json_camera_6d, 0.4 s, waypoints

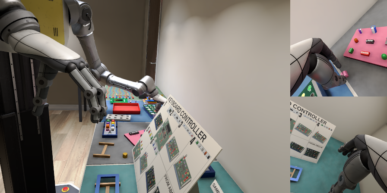R -144 26 371, -1 96 28, 99 5 -13, 104, tips 9 -10 133, 25 112 135, 7 113 135, -11 113 131. L 110 129 1172, -1 96 28, -99 -4 12, 11, tips 15 -31 135, 17 -70 135, 7 -47 80, -11 -43 71. Base. Camera 480, 6 -96 -28
{"right": {"position": [-0.144, 0.026, 0.371], "rotation": [0.142, -0.274, 0.951, 0.990, 0.047, -0.134], "gripper": 0.104, "thumb": [0.009, -0.010, 0.133], "index": [0.025, 0.112, 0.135], "middle": [0.007, 0.113, 0.135], "ring": [-0.011, 0.113, 0.131]}, "left": {"position": [0.110, 0.129, 1.172], "rotation": [-0.129, 0.273, -0.953, -0.992, -0.041, 0.122], "gripper": 0.011, "thumb": [0.015, -0.031, 0.135], "index": [0.017, -0.070, 0.135], "middle": [0.007, -0.047, 0.080], "ring": [-0.011, -0.043, 0.071]}, "base": [0.000, 0.000, 0.000]}

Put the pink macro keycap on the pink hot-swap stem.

{"right": {"position": [-0.145, 0.026, 0.371], "rotation": [0.143, -0.275, 0.951, 0.990, 0.038, -0.138], "gripper": 0.104, "thumb": [0.009, -0.010, 0.133], "index": [0.025, 0.112, 0.135], "middle": [0.007, 0.113, 0.135], "ring": [-0.011, 0.113, 0.131]}, "left": {"position": [0.108, 0.144, 1.178], "rotation": [-0.134, 0.274, -0.952, -0.991, -0.040, 0.128], "gripper": 0.012, "thumb": [0.015, -0.031, 0.135], "index": [0.016, -0.070, 0.135], "middle": [0.007, -0.047, 0.080], "ring": [-0.011, -0.043, 0.071]}, "base": [0.000, 0.000, 0.000]}
